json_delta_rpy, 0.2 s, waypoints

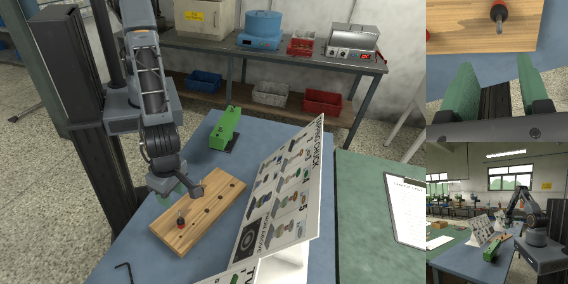R 85 -471 129, 1 0 -100, -72 -69 -1, 41. Base. Camera 80 -898 645, 21 75 -63, 97 -26 1

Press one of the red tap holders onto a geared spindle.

{"arm": {"position": {"x": -0.6, "y": -2.3, "z": -8.3}, "rotation": {"roll": -0.4, "pitch": 0.2, "yaw": 1.7}}}
